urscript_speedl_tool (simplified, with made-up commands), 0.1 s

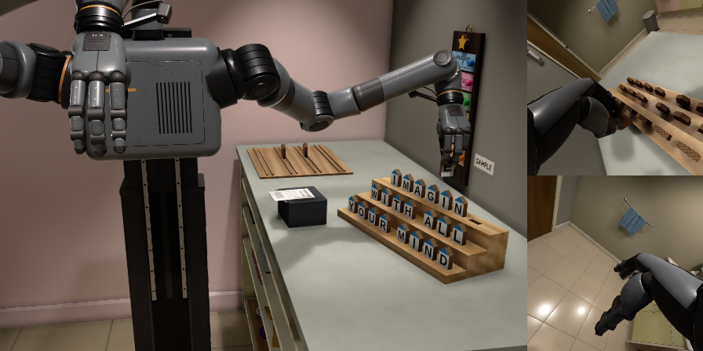R -201 162 702, 0 100 0, 13 1 -99, 96, tips 17 -13 122, 29 106 123, 6 107 125, -18 107 121. L 459 371 1292, 1 100 0, -1 0 100, 7, tips 17 -34 123, 24 -58 125, 6 -57 124, -14 -42 57. Base. Camera 1400, 0 30 95, 100 1 0

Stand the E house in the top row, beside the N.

right: speedl(in_tool([0.000, 0.000, 0.000, 0.00, 0.00, 0.00]), a=5)
right: rq_move(0)
right: set_thumb([0.000, 0.000, 0.000])
right: set_index([0.000, 0.000, 0.000])
right: set_middle([0.000, 0.000, 0.000])
right: set_ring([0.000, 0.000, 0.000])
left: speedl(in_tool([0.000, -0.003, 0.000, 0.00, 0.00, 0.00]), a=5)
left: rq_move(255)
left: set_thumb([0.000, 0.000, 0.000])
left: set_index([0.000, 0.000, 0.000])
left: set_middle([0.000, 0.000, 0.000])
left: set_ring([0.000, 0.000, 0.000])
set_base([0.105, 0.000, 0.00])
